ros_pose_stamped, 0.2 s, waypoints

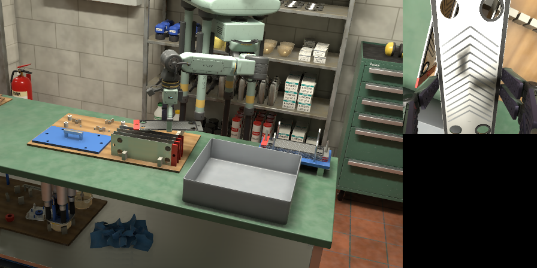R 575 -475 141, 0 0 -100, -97 25 0, 89. Base. Camera 2142 -1042 870, -83 37 -42, 38 92 7
pose: {position: {x: 0.5746, y: -0.4748, z: 0.1408}, orientation: {x: 0.610, y: -0.792, z: 0.002, w: 0.000}}
gripper: {position: 0.0893}
base: {forward: 0.0000, left: 0.0000, turn_left: 0.000}

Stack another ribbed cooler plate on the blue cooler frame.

pose: {position: {x: 0.6112, y: -0.3778, z: 0.1577}, orientation: {x: 0.807, y: -0.591, z: -0.003, w: 0.000}}
gripper: {position: 0.0795}
base: {forward: 0.0000, left: 0.0001, turn_left: 0.000}
